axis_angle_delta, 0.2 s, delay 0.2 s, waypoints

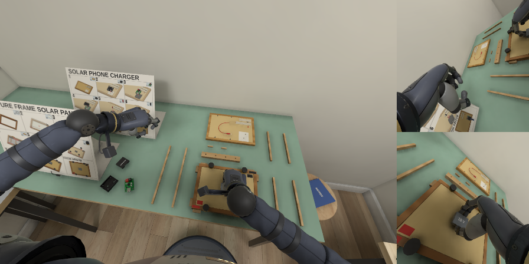R 368 -77 35, 0 0 -100, 100 -4 0, 31, tips 15 24 124, 24 70 125, 6 70 125, -10 42 56, -22 41 51. L 494 231 189, 33 -9 -94, -57 78 -27, 10, tips 18 -29 106, 18 -65 107, 7 -43 74, -10 -40 66, -21 -39 59. Base. Camera 125 8 677, 62 6 -79, 10 -99 0

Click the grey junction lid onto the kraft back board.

right position: 0.0 0.0 -0.1; rotation: -0.49 -0.41 0.77 0.4; gripper: 3.6; thumb: 0.0 -0.2 0.0; index: 0.0 0.4 0.0; middle: 0.0 0.4 0.0; ring: 0.0 0.0 0.0; little: 0.1 -0.1 0.1
left position: 0.0 0.0 0.0; gripper: 1.1; thumb: 0.0 0.1 0.0; index: 0.0 0.0 0.0; middle: 0.0 -0.1 -0.1; ring: 0.0 -0.1 -0.1; little: 0.0 0.0 0.0
base: 0.0 0.0 0.0
